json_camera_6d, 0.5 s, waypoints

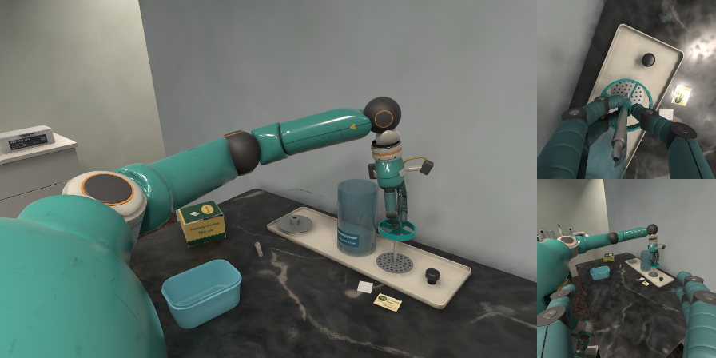R 202 88 144, -23 -13 96, 96 -17 21, 126, tips 0 -75 146, 12 74 147, -12 74 147. L 280 88 784, 24 91 32, -42 40 -82, 8, tips 0 14 144, 12 -12 146, -12 -12 146. Base. Camera 508, -6 -93 -37
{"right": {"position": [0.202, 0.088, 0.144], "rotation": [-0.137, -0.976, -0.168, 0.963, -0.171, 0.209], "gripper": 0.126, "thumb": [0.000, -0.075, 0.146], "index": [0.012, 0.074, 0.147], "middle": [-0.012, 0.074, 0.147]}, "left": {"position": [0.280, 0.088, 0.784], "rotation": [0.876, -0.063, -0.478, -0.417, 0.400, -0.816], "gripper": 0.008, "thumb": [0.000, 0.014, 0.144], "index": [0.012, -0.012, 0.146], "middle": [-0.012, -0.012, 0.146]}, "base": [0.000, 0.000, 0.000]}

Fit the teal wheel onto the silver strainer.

{"right": {"position": [0.202, 0.088, 0.144], "rotation": [-0.137, -0.976, -0.168, 0.963, -0.171, 0.209], "gripper": 0.126, "thumb": [0.000, -0.075, 0.146], "index": [0.012, 0.074, 0.147], "middle": [-0.012, 0.074, 0.147]}, "left": {"position": [0.280, 0.084, 0.782], "rotation": [0.876, -0.062, -0.479, -0.417, 0.404, -0.814], "gripper": 0.014, "thumb": [0.000, 0.017, 0.145], "index": [0.012, -0.015, 0.147], "middle": [-0.012, -0.015, 0.146]}, "base": [0.000, 0.000, 0.000]}
